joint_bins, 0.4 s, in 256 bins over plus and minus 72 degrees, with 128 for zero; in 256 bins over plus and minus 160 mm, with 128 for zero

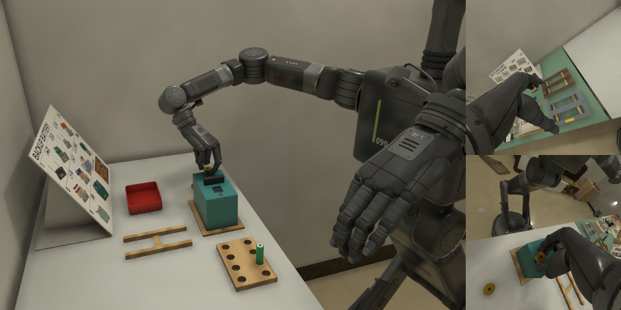R joints 103 63 -115 79 133 -92 -113, 399 -373 126, 0 0 -100, -56 83 0, 23, tips 14 26 124, 23 64 126, 6 63 126, -10 43 56, -22 42 51. L joints 89 62 -50 118 77 -102 48, 419 282 339, 0 0 -100, -100 0 0, 96, tips 15 12 123, 21 -106 124, 4 -106 125, -13 -107 122, -28 -104 102. Torso joints 352. Base. Camera 751 561 627, -38 -82 -42, -91 42 0

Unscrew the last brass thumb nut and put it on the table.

137 154 124 156 117 174 199 88 129 128 128 128 131 128 128 133 128 129 125 133 128 126 133 128 128 128 128 128 128 128 255 128 128 128 128 128 128 128 128 128 128 128 128 128 128 128 129 128 128 128
